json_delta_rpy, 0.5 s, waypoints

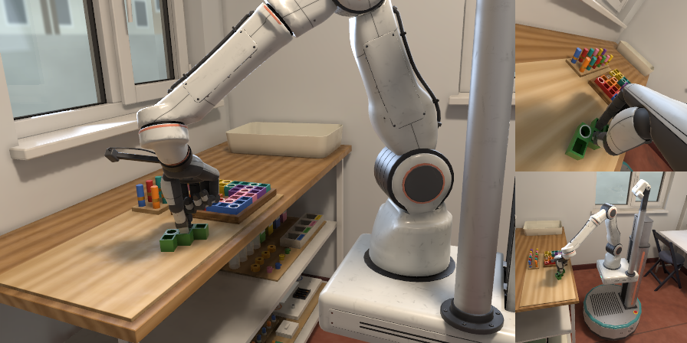R 532 87 42, 2 -3 -100, 34 -94 4, 0, tips 21 52 177, 23 78 179, 9 62 106, -14 57 94, -30 55 84. Base. Camera -63 840 426, 46 -85 -27, -89 -46 -5

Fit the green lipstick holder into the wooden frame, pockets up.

{"arm": {"position": {"x": 1.0, "y": -5.4, "z": 9.7}, "rotation": {"roll": -0.1, "pitch": 0.1, "yaw": -2.5}, "thumb": {"thumb_x": 1.1, "thumb_y": 13.4, "thumb_z": -4.1}, "index": {"index_x": 2.1, "index_y": -12.6, "index_z": -5.3}, "middle": {"middle_x": 0.0, "middle_y": -0.7, "middle_z": -9.2}, "ring": {"ring_x": 0.1, "ring_y": -0.1, "ring_z": -7.5}, "little": {"little_x": 1.4, "little_y": 1.1, "little_z": -7.2}}, "base": {"forward": -0.1, "left": 0.1, "turn_left": 0.0}}
